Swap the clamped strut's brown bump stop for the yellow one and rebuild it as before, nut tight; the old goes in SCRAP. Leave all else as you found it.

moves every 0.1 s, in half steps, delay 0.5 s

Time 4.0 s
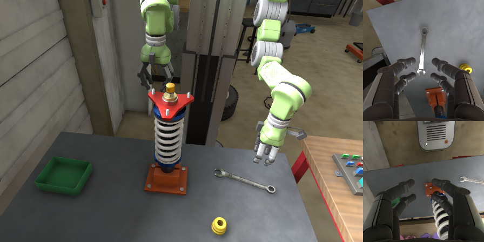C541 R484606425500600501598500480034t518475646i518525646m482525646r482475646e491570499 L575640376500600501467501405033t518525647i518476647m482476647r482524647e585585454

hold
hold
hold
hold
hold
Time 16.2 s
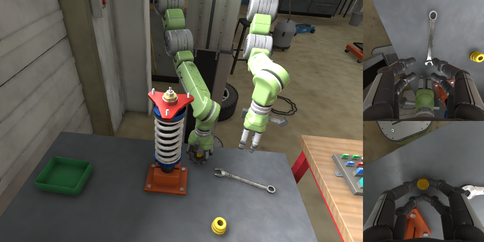C541 R530679397500600501590501457016t518483646i518516646m482505646r482495646e505585463 L569639384500600500464500407033t518525647i518476647m482476647r482524647e582584461

hold
Rt500513495i500482493m500482491r500518491 L504512496
R499496501t500504498i500494498m500494497r500506497 L510530485
Rt500499500i500501500m500501500r500499500 L521554473
R499498501t500499500 L529572461
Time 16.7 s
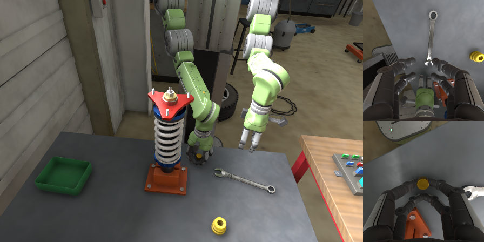C541 R530680397500600500590500457016t518483646i518516646m482505646r482495646e505585463 L569639384500600500464500407033t518525647i518476647m482476647r482524647e582584460

Rt500498500i500501500m500501500r500499500 L534584455
Rt500498500i500502500m500502500r500498500 L534582455499500501500
Rt500495500i500505500m500507500r500493500 L526564467
Rt500491500i500510500m500516500r500484500 L514540481
Rt500493500i500508500m500516500r500484500 L505520494
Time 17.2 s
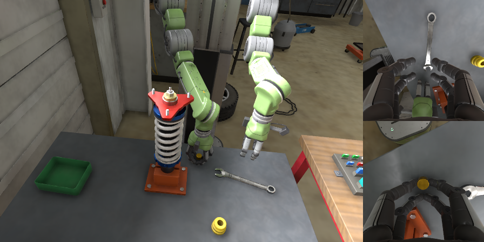C541 R530679397500600500590500457020t518481646i518518646m482507647r482493647e505585463 L573650379500600501464501407033t518525647i518476647m482476647r482524647e582585455

R499496504t500497500i500504500
R499488504t500502500i500499500
R499476501
R497456503500504500500
R493438507499510501500
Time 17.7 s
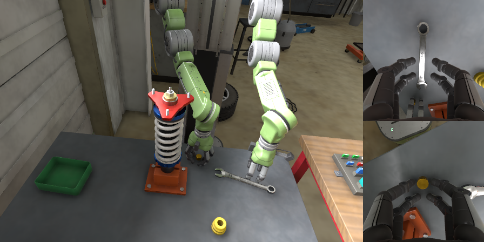C541 R530679397500600500590500457034t518474647i518524647m482517647r482483647e505585463 L579664371499600501464501407033t518525647i518476647m482476647r482524647e584584446

R486422519497524500500
R475412531497540500500
R464408540499554501500
R459406544500564503500
R457406542501570501500
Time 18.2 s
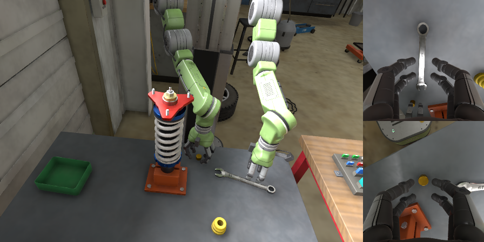C541 R530673398500600500589500455034t518475646i518525647m482525647r482475647e504585465 L579665371499600500464500407033t518525647i518476647m482476647r482524647e584585446

R457406540503572500500 L500498500
R458406535501566499500
R461412532501558499500
R469432526504542498500
R480454517504526498500
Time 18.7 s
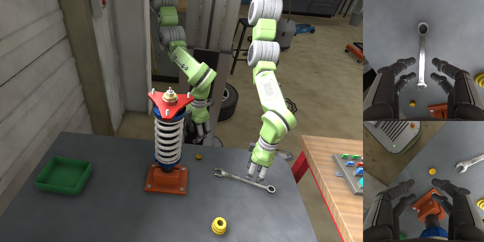C541 R522650406499600498563499422034t518475646i518525647m482525647r482475647e498587479 L579664371499600500464500407033t518525647i518476647m482476647r482524647e584585446

R488476508503512500500
hold
hold
hold
hold
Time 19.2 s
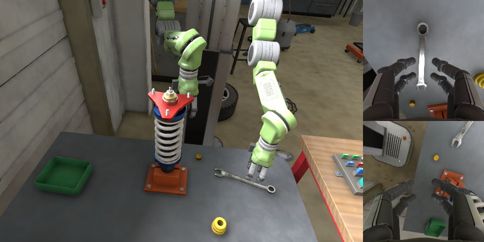C541 R513629414500600499519499402034t518475646i518525647m482525647r482475647e494584487 L579664371500600500464500407033t518525647i518476647m482476647r482524647e584584446

hold
L499498504
L499496504
L499496504
hold
hold
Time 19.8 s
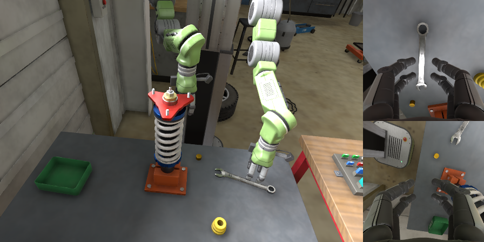C541 R512628414500600500516500401034t518475646i518525647m482525647r482475647e494583487 L579665371500600500464500407033t518525647i518476647m482476647r482524647e584584446

hold
L500512503
L500528506
L501544508
L499552510499500499500
L499550507
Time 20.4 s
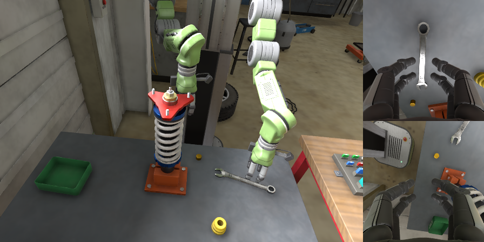C541 R512628414500600500516500401034t518475646i518525647m482525647r482475647e494583487 L579664371500600500464500407033t518525647i518476647m482476647r482524647e584585447

L499540504
L499526501
L500516503
L500508503
hold
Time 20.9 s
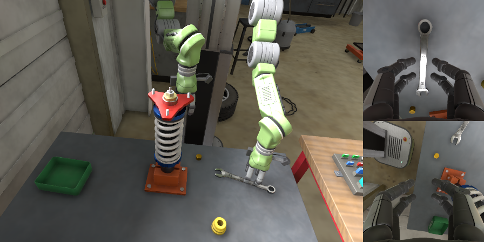C541 R512628414500600500516500401034t518475646i518525647m482525647r482475647e494583487 L579673372500600500464500407033t518525647i518476647m482476647r482524647e584585445

hold
hold
L499508501t500496500i500503500m500503500r500497500
L499514501t500494500i500505500m500505500r500495500
hold
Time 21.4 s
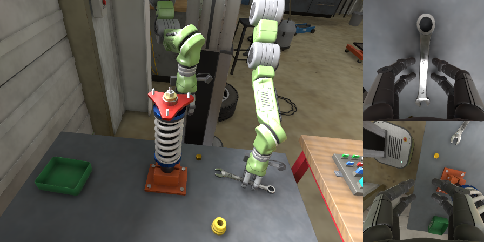C541 R512628414500600500516500401034t518475646i518525647m482525647r482475647e494583487 L579679373500600500464500407033t518525647i518476647m482476647r482524647e583585443

Lt500494500i500505500r500495500
R501500499 Lt500494500i500505500m500505500r500495500
Lt500494500i500505500m500505500r500495500
L501514508501500501500t500494500i500505500m500505500r500495500
L502514510t500494500i500499500r500495500
